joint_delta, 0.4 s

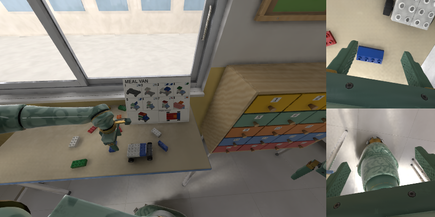R joints 107 97 -107 126 -127 110 -137, 295 -440 201, -16 1 -99, -76 -64 12, 110. L joints 81 67 -102 120 -135 82 -37, 382 305 86, 0 -1 -100, -95 -32 0, 74. Torso joints 298. Base. Camera 161 16 614, 68 14 -72, 20 -98 0

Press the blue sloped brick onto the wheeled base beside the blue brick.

L480548476436537415435503 B500500500
